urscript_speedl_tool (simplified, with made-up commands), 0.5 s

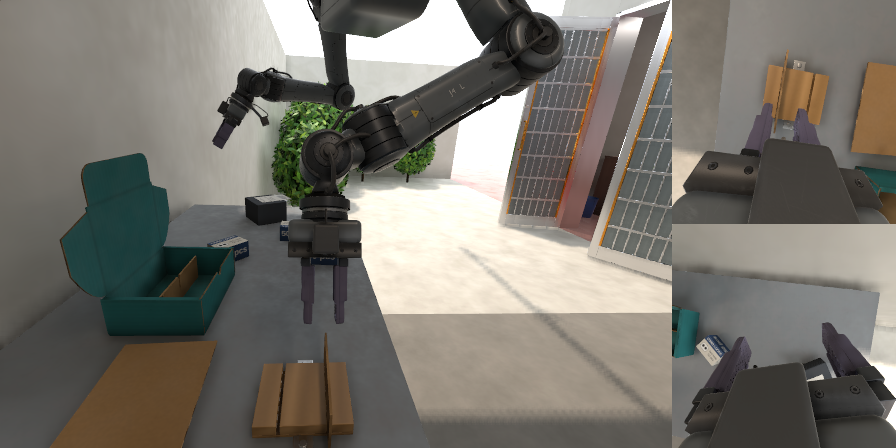R -360 87 1000, -49 85 -20, -37 0 93, 94. L -5 246 357, 3 91 -41, -100 0 -7, 30. Base. Camera 362, 1 32 95, 100 -5 0

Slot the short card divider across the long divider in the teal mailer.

right: speedl(in_tool([0.000, 0.000, 0.000, 0.00, 0.00, 0.00]), a=5)
right: rq_move(0)
left: speedl(in_tool([0.003, -0.007, 0.002, -0.01, 0.01, 0.00]), a=5)
left: rq_move(165)
set_base([0.000, 0.000, 0.000])
